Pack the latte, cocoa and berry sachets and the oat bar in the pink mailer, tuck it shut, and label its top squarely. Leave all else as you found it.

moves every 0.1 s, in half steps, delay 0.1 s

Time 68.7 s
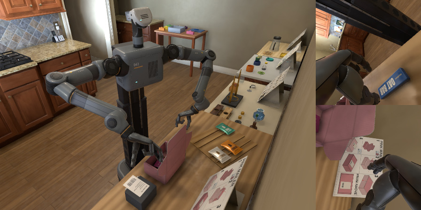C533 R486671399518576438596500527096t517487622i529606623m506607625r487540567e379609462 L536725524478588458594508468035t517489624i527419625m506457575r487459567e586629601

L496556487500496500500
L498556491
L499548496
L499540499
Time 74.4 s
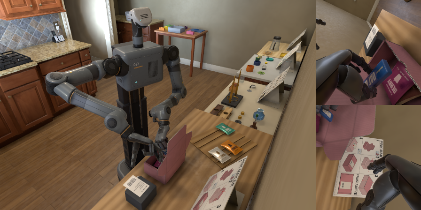C533 R486671399518576438596500527096t517487622i529606623m506607625r487540567e379609462 L506713457537588471549508587016t517474623i526429625m506455564r486457557e535683572

L506560497
L503562497
L501556499500502500500t501491499i499509499
L500544500t501492499i499508499
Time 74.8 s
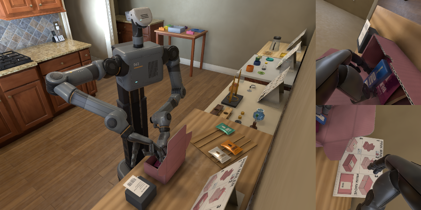C533 R486671399517576438596500527096t517487622i529606623m506607625r487540567e379609462 L507725456537588471549508587016t517474623i526429625m506455564r486457557e533684573

L501536501e506500497
L501522501e516496494
L501514501r500500501e516494494
Le509496495
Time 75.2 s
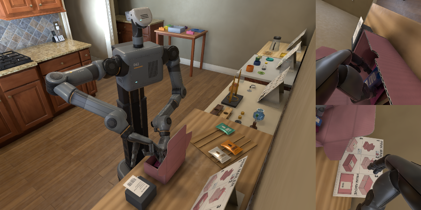C533 R486671399517576438596500527096t517487622i529606623m506607625r487540567e379609462 L507732456537588471549508587015t517474624i526429625m506455564r486457557e534684573

L500502500
hold
hold
Lt501496499i500504499
L500496500t500499500i500501500
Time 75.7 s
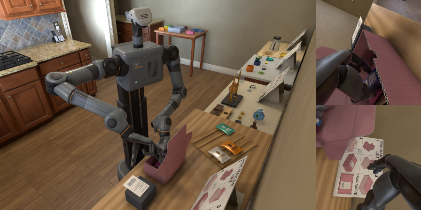C533 R486671399518576438596500527096t517487622i529606623m506607625r487540567e379609462 L507732456537588471550508586016t517474624i526429625m506455564r486457557e536683572

L500486500t500501500i500499500
L500476500t500502500i500498500
L500466500t500502500i500498500
L501460501t500503500i500497500
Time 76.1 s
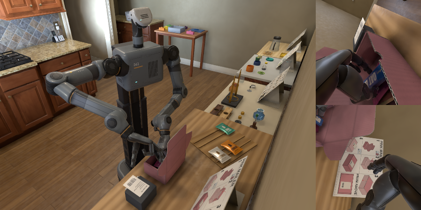C533 R486671399518576438596500527096t517487622i529606623m506607625r487540567e379609462 L507729456537588471550508586018t517476624i526427626m506455564r486457557e536683572

L500462500t500509500i501493500m500501504r500501503
L500472500t500509500m500500506r500501505
L500486500t500508500i500496500m500500506r500501505
L500496500t500504500m500500506r500501505
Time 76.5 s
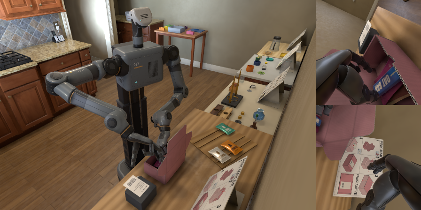C533 R486671399518576438596500527096t517487622i529606623m506607625r487540567e379609462 L507722456537588471550508586029t517484624i526421626m506456569r487458561e538683572

Lm500501505r500501504
Lr500501503
R500498500 L500498500m500500502r500501502
R500490500e500490500 L500490500i500501499e500492500
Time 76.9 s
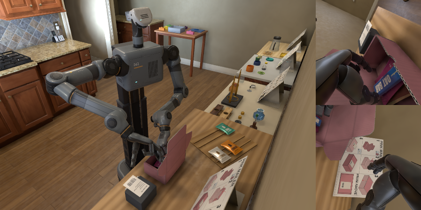C533 R486671399518576438596500527096t517487622i529606623m506607625r487540567e379609462 L507722456537588471550508586032t517487624i527420626m506457574r487460566e538682572

R500476500e500474500 L500476500r500500501e500476500
R501460501e500460500 L499462501e500462500
R500448503e500452500 L499450501e501456499
R499448501e500452500 L500448500e501456499
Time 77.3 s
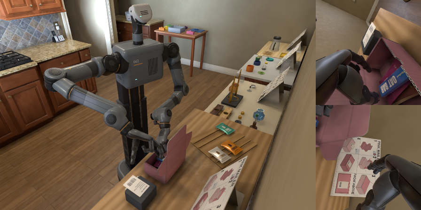C533 R486665399518576438596500527096t517487622i529606623m506607625r487540567e379604462 L507716456537588471550508586031t517487624i526421625m506456575r487460567e538678572

R500452500e500456500 L500452500e501458499
R501456499e501458499 L500456500e500458500
R500460500e501458499 L500460500e500458500
R500458500e500458500 L501460501e500458500
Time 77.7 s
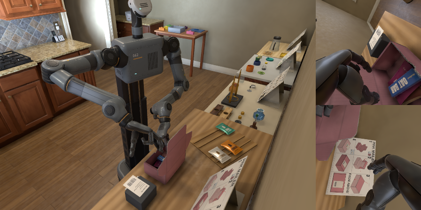C533 R486654399517576438596500527096t517487622i529606623m506607625r487540567e379594462 L507705456537588471550508586031t517487624i526421625m506456575r487460567e538669571

R500464500e501462499 L501466501e499460501
R500480500e501474499 L500478500e496466501
R500494500e501490499 L500492500e497484500
hold
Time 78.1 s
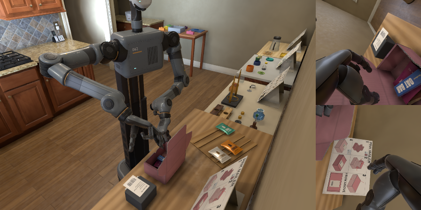C533 R486648399517576438596500527096t517487622i529606623m506607625r487540567e379586462 L507699456537588471550508586031t517487624i526421625m506456575r487460567e538660572

hold
hold
hold
Lt500501500i500498501m500500501
Lt500506501i501492502m500499512
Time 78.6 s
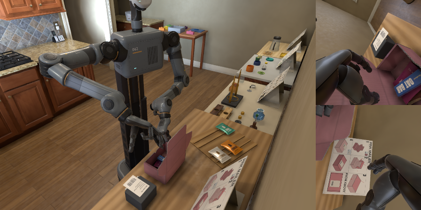C533 R486649398517576438596500527096t517487622i529606623m506607625r487540567e379586462 L507699456537588471550508586031t517487624i526421625m506456575r487460567e538660572

Lt500515500i501484501m500490531
Lt500522499i502477498m500462546
Lt500520498i502483498m500440537
Lt500513498m500454520
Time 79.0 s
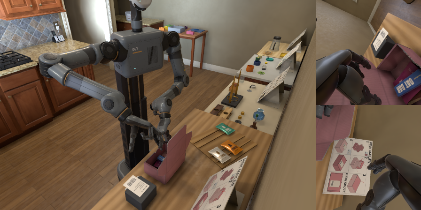C533 R486648398518576438596500527096t517487622i529606623m506607625r487540567e379586462 L507699456537588471550508586057t517500624i528405626m506447606r487460567e538660572

Li500496499m500472502
Lm500488499
hold
Rt500503501i500497501m500497500 L501500501t500491502i500503501m500504500
